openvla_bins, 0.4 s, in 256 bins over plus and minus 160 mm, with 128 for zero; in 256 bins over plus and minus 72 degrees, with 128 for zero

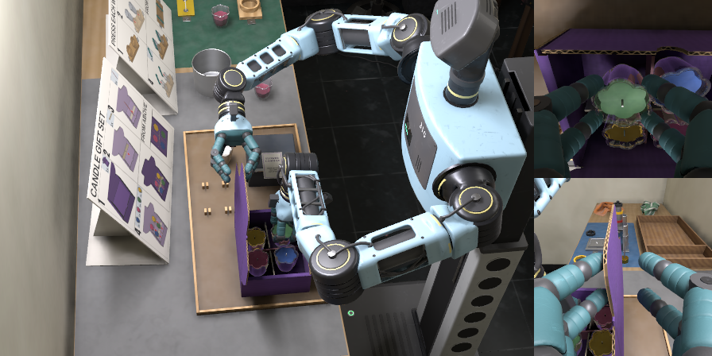R -65 -11 1793, 9 89 -45, -99 5 -10, 26, tips 18 -21 131, 19 21 131, -19 21 131, -19 -21 131. L 38 117 1923, -14 63 77, 11 78 -62, 31, tips 19 23 131, 19 -24 130, -19 -26 131, -19 25 131. Base. Camera 1663, 2 -62 -79

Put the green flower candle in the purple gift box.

128 128 128 128 128 128 58 128 128 128 128 128 128 128 128 128 128 128 128 127 133 134 128 128 129 40 128 138 130 128 113 132 128 110 134 128 142 132 128 128 128
